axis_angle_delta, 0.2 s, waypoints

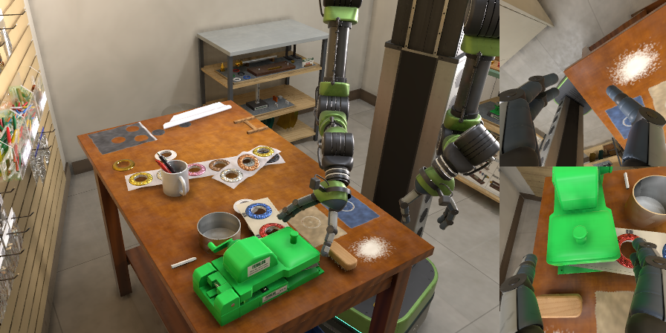R 642 85 90, 68 -16 -72, -24 -97 0, 126, tips 0 -79 143, 12 78 145, -12 79 144. L 396 282 93, 0 0 -100, 58 -81 0, 70, tips 0 44 144, 12 -43 145, -12 -43 145. Base. Camera 1387 571 827, -63 -57 -53, -67 74 1

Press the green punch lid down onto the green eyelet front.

right position: -0.1 0.0 -2.2; rotation: -0.32 -0.95 -0.03 0.7; thumb: 0.0 0.0 0.0; index: 0.0 0.0 0.0; middle: 0.0 0.0 0.0
left position: 0.0 0.0 0.0; rotation: 0.08 1.00 0.06 0.1; gripper: 7.0; thumb: 0.0 0.0 0.0; index: 0.0 0.0 0.0; middle: 0.0 0.0 0.0
base: 0.0 0.0 0.0
